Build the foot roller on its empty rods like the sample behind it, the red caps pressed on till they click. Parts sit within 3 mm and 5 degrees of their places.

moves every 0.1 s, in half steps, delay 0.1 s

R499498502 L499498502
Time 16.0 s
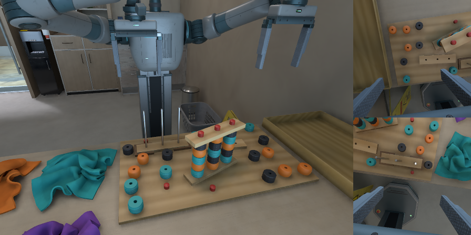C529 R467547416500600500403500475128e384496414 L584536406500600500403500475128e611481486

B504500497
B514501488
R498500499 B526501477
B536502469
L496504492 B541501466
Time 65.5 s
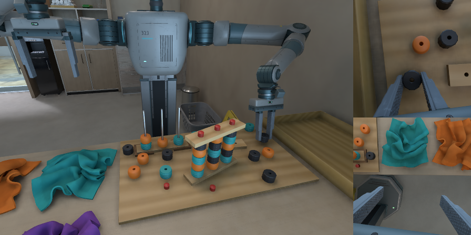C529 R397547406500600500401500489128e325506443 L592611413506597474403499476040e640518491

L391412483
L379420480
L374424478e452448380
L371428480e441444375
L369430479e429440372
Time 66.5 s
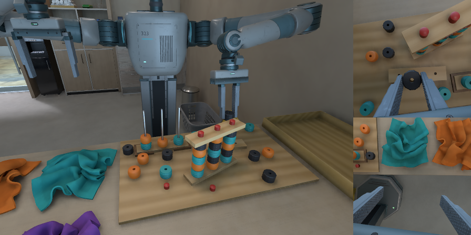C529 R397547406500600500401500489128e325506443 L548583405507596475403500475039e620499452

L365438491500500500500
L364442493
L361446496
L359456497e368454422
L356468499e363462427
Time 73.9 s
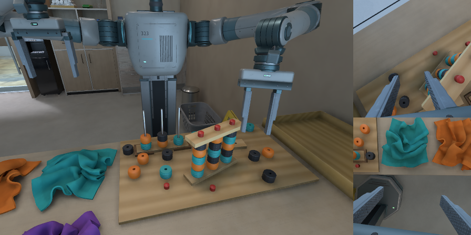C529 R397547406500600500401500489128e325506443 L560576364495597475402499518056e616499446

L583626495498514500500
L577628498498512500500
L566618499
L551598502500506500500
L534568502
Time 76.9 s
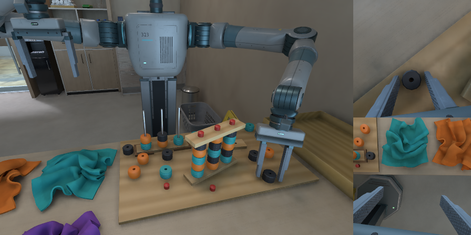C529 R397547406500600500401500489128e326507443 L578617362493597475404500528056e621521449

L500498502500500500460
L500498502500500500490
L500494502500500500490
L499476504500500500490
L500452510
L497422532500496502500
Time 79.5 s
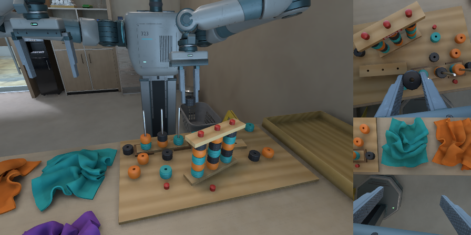C529 R396547406500600500401500489128e325507443 L508569406507597475403500476037e585485425

L472504504
hold
hold
hold
hold
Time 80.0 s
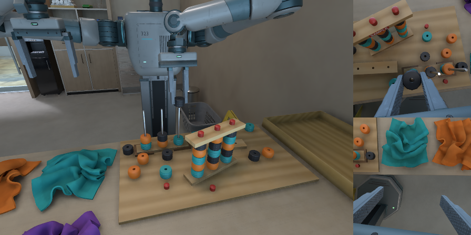C529 R397547406500600500401500489128e325507443 L503570406506597474403499476037e582486423

L501504502
L503510503
L503514503
L503514503
L502516500
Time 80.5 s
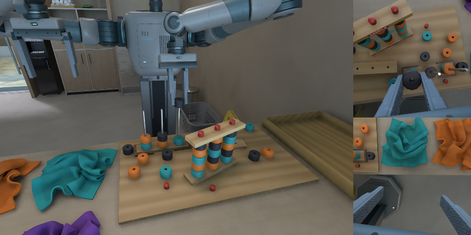C529 R396547406500600500401500489128e325507443 L503572406506597475403499476037e582487422

L501516502e497508495
L501512502
hold
hold
hold
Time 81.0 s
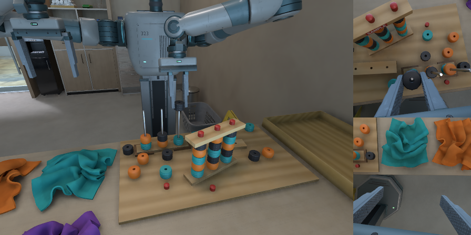C529 R396547406500600500401500489128e325506443 L503575406506597475403499476037e581488422

L501498502500500500500
hold
L501502502
L501526502
L501556502
L501592502
L501620502e486586472
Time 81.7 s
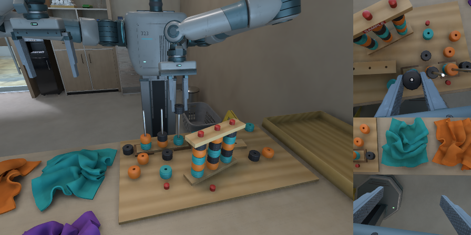C529 R396547406500600500401500489128e325506443 L503579406506597475403500476037e581490421

L501630502
L501626502
L501602502
L501574502
L501542502
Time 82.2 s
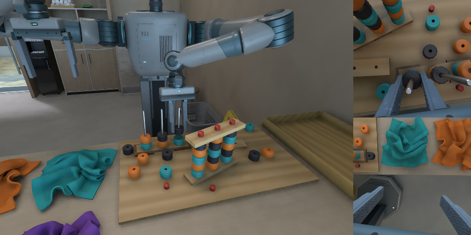C529 R396547406500600500401500489128e325507443 L503604406506597475403500476037e578510415

L501520502
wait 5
L501500502
L503500503
hold
hold
L501500502500500500519
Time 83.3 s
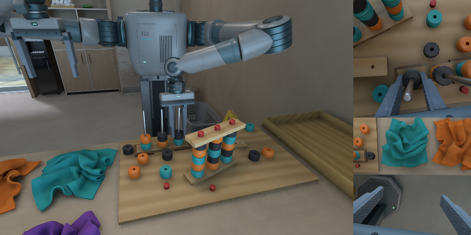C529 R396547406500600500401500489128e325507443 L503607406506597475403500476037e579512415

L501500502
hold
hold
L500488508
L500470518
L508454535502500500500
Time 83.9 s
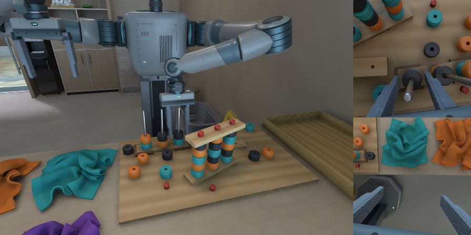C529 R396547406500600500401500489128e325507443 L503607406506597475403500476056e578512415

L523444551508500502500
L555452556514500503500e567460538
L589472550519500505500e607476562
L617492542523500506500e632490585
L635508538525500506500e644506602
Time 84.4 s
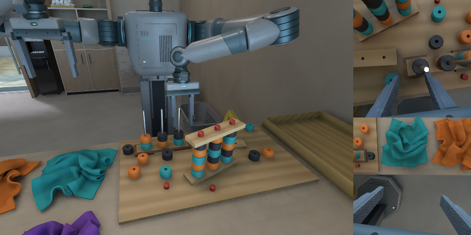C529 R396547406500600500401500489128e325506443 L509598414505598480403500476056e587505420

L643514538523500506500e645512616
L645518540521500505500e635516624
L644520544519500505500e627518633
L646520545516498504500e613518638
L646518545e605520646
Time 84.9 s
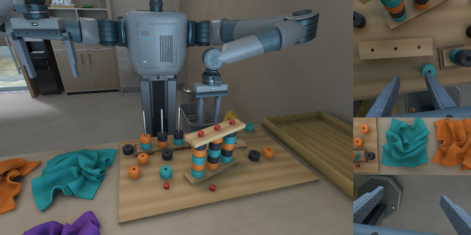C529 R397547406500600500401500489128e325507443 L537601421501600495403500476056e615507442

L646516545506500499500
L648514545
L646514545502500499500
L642516550
L639518555
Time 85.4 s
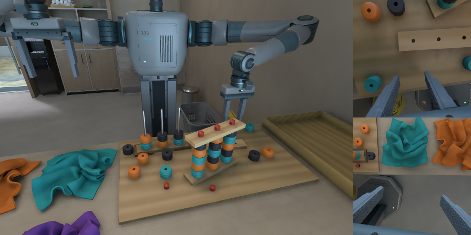C529 R397547406500600500401500489128e325506443 L568605430500600500403500476056e637513480

L622516556
L599512550
L567506536
L538502521
hold
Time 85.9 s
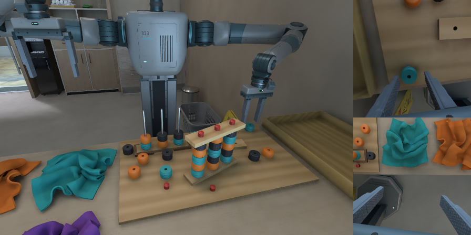C529 R397547406500600500401500489128e325506443 L588607440499600500403500475056e642519503

hold
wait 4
L498498501
hold
hold
L498498501
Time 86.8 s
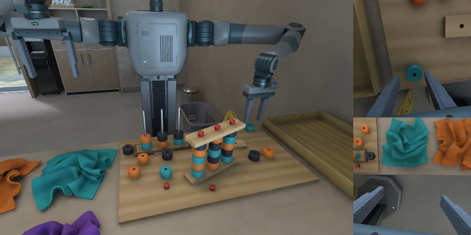C529 R397547406500600500401500489128e325506443 L590607440500600501403500475056e642519504

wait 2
L494516501
L490534498
L490550498
L494556501
L498546501
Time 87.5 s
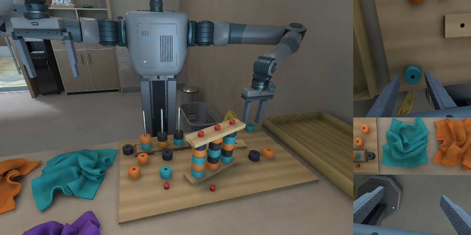C529 R397547406500600500401500489128e325506443 L588613440500600501403500476056e641520500

L500532502
hold
hold
hold
L498500501500500500460
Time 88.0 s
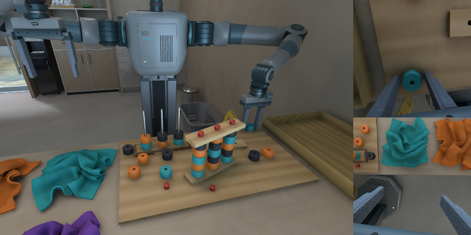C529 R397547406500600500401500489128e325506443 L588618440500600501403500475056e641521499

L500498502500500500460
L500498502500500500460
L500498502500500500490
L498494501498500500490
L496478501498500500490
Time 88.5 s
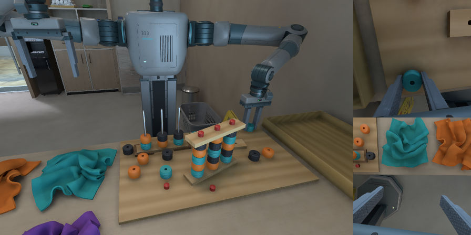C529 R397547406500600500401500489128e325506443 L588618440500600501403500475041e641521499

L490456498
L470430489500500500500
L446412477
L420406467
L401410460
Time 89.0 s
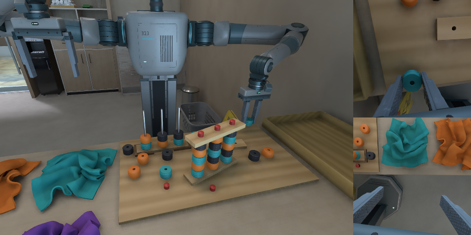C529 R397547406500600500401500489128e325506443 L581606437500600500403500475041e640518494

L387418457e461448368
L379424457e453442361
L376428460e444440362
L373432464e434440363
L371434465
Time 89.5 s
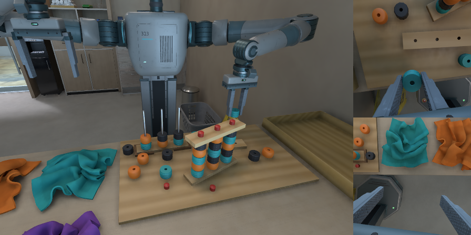C529 R397547406500600500401500489128e325506443 L559591428501600500403501475041e631507468

L370436467
L370436467
L371436465e402442386
L371436463e395440395
L369438461e390442402
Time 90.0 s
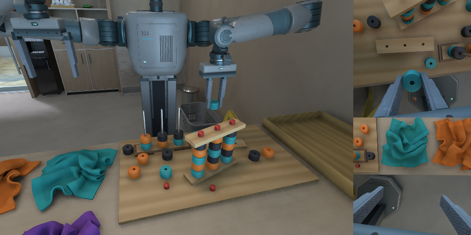C529 R397547406500600500401500489128e325506443 L536580421501600500403501475040e617498448

L370440457e386448409
L369446453e382454417
L370458451
L368470448
L369488446498500501500
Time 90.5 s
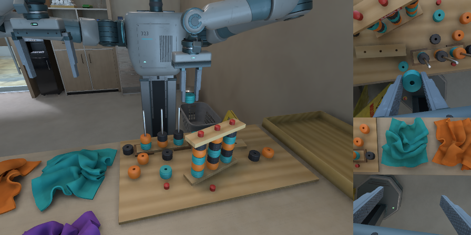C529 R396547406500600500401500489128e325507443 L508569411501600501403501475040e589487427

L374502450e379500437
L395514459
L421518469
L453514483
hold
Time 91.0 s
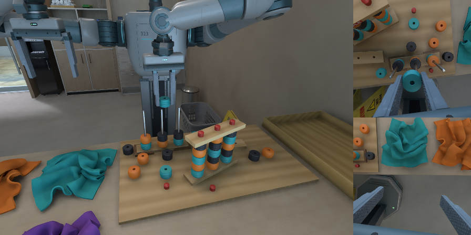C529 R396547406500600500401500489128e325507443 L488571403501600500403501475040e570487417

hold
hold
hold
hold
hold
hold
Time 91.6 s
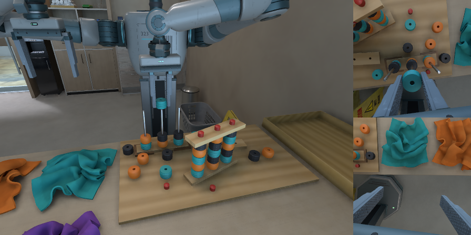C529 R396547406500600500401500489128e325507443 L487571402500600500403500475040e569488416

L503498503
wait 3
L503504503
L503510503
L503514503
L504514501
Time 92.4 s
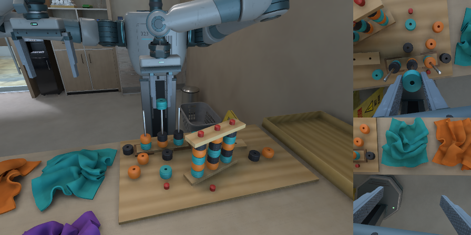C529 R396547406500600500401500489128e325507443 L487573402500600500403500475040e569488416

L504516501
L503516503
L501512502
hold
hold
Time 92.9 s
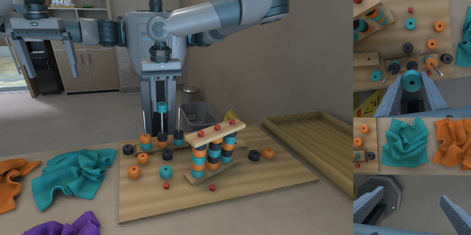C529 R396547406500600500401500489128e325507443 L487575402500600500403500475040e570490416

hold
hold
L501532502
L501566502
L503608503e492566480
L501626502e487576478
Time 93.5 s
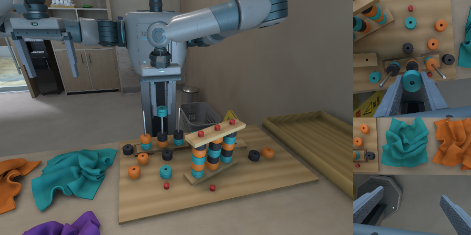C529 R396547406500600500401500489128e325507443 L487581402500600500403500475040e569493415

L501616502
L501590502
L501552502
hold
hold
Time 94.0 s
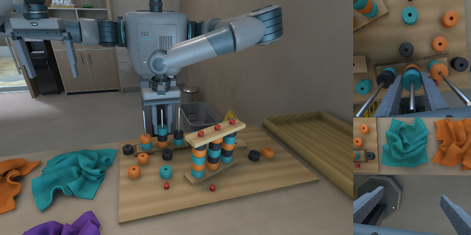C529 R396547406500600500401500489128e325507443 L487600402500600500403500475040e567505412

hold
hold
L501500502500500500516
hold
hold
hold
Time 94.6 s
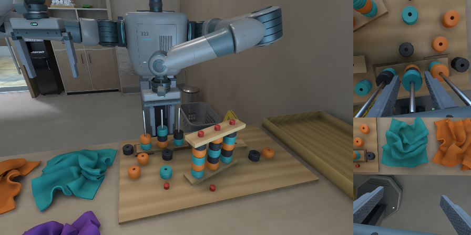C529 R396547406500600500401500489128e325507443 L487601402500600500403500475056e567506411

L502498499
L507496481
L508496457
L495500427
L475508404
L446516391
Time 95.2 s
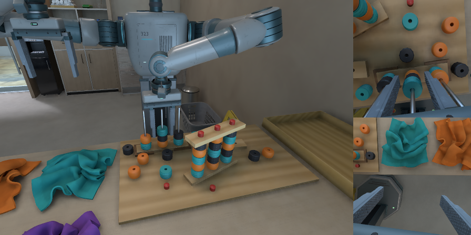C529 R397547406500600500401500489128e325507443 L487601395500600500403500475056e566507411

L424524386
L411526389e383542472
L410526393498500501500e380542478
L423522410e391534484
L440518430e414530492
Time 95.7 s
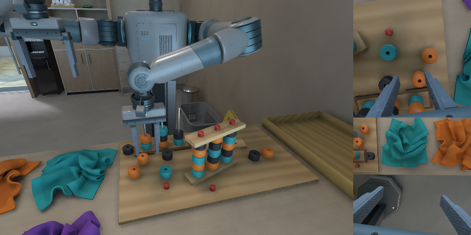C529 R396547406500600500401500489128e325506443 L474605375501600501403501476056e549513407

L463510456e442524494
L480504479
hold
hold
L500498502
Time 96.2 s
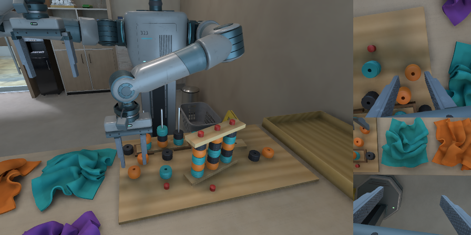C529 R396547406500600500401500489128e325506443 L466607366500600500403500475056e539517406

hold
hold
hold
L502514499
L501532496
L501550496
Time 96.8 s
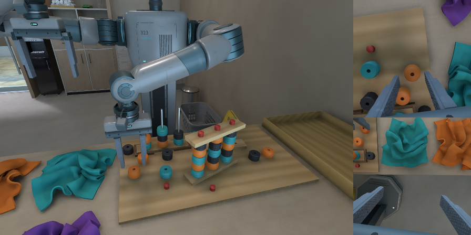C529 R396547406500600500401500489128e325506443 L466609365500600500403500475056e538518405

L500556498
L502546500
L502532500
hold
hold
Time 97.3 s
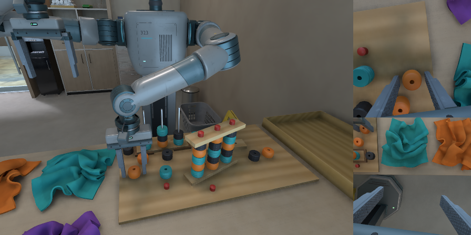C529 R396547406500600500401500489128e325506443 L466618365500600500403500475056e537524406

hold
L501498502500500500460
L501498502500500500460
L501498502500500500460
L501498502500500500490
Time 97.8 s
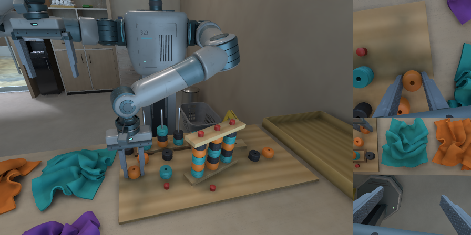C529 R396547406500600500401500489128e325506443 L466618365500600500403500476042e537524406

L501494504500500500490
L503476505500500500490
L506454508
L522424520
L539402534
L556390550
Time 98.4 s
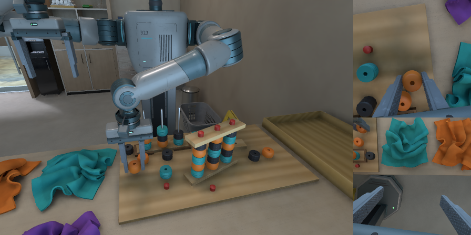C529 R396547406500600500401500489128e325506443 L467611366500600500403500475042e538521405

L567386563e589414517
L575390573
L579392576
L578394580
L579396582
